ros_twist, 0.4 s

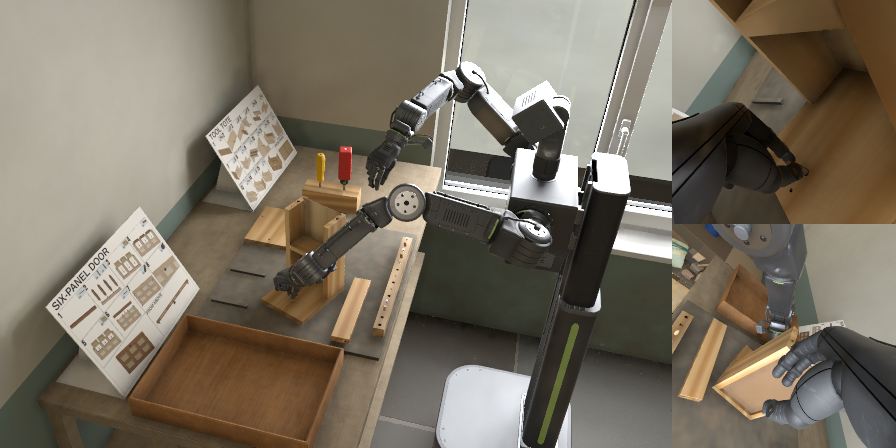R 479 53 1141, 18 7 -98, 35 93 13, 22, tips 12 22 105, 20 57 105, 5 56 105, -9 33 55, -18 32 50. L 665 274 877, 5 -4 -100, -82 57 -6, 0, tips 14 -32 105, 14 -48 106, 5 -38 54, -8 -35 48, -18 -34 44. Base. Camera 176 1598 2134, 21 -78 -58, -96 -27 2

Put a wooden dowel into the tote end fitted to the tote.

right_twist: {linear: {x: 0.000, y: 0.000, z: 0.000}, angular: {x: 0.00, y: 0.00, z: 0.00}}
right_gripper: {position: 0.022}
right_thumb: {thumb_x: 0.000, thumb_y: 0.000, thumb_z: 0.000}
right_index: {index_x: 0.000, index_y: 0.000, index_z: 0.000}
right_middle: {middle_x: 0.000, middle_y: 0.000, middle_z: 0.000}
right_ring: {ring_x: 0.000, ring_y: 0.000, ring_z: 0.000}
right_little: {little_x: 0.000, little_y: 0.000, little_z: 0.000}
left_twist: {linear: {x: -0.001, y: 0.000, z: 0.003}, angular: {x: 0.00, y: 0.00, z: 0.00}}
left_gripper: {position: 0.000}
left_thumb: {thumb_x: 0.000, thumb_y: 0.000, thumb_z: 0.000}
left_index: {index_x: 0.000, index_y: 0.000, index_z: 0.000}
left_middle: {middle_x: 0.000, middle_y: 0.000, middle_z: 0.000}
left_ring: {ring_x: 0.000, ring_y: 0.000, ring_z: 0.000}
left_little: {little_x: 0.000, little_y: 0.000, little_z: 0.000}
cmd_vel: {linear: {x: 0.000, y: 0.000}, angular: {z: 0.000}}
